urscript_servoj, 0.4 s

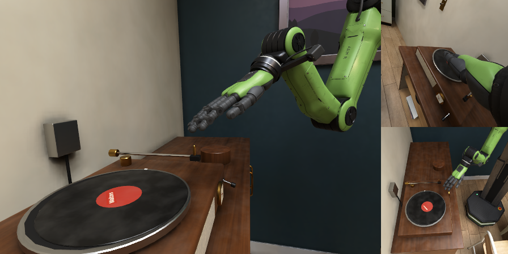R joints 20 3 113 -90 9, 564 -173 1083, 10 4 -99, 99 -13 9, 29, tips 55 104 74, 27 143 97, 4 153 103, -18 145 97. Torso joints 864. Camera 846 125 1172, -47 -87 -16, -87 48 -5
servoj([0.3424, 0.0500, 1.9704, -1.5775, 0.1508])
rq_move(178)
set_thumb([0.055, 0.104, 0.074])
set_index([0.027, 0.143, 0.097])
set_middle([0.004, 0.153, 0.103])
set_ring([-0.018, 0.145, 0.097])
set_torso([0.864])

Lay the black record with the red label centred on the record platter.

servoj([0.3072, 0.0514, 2.0879, -1.6680, 0.1547])
rq_move(177)
set_middle([0.005, 0.153, 0.103])
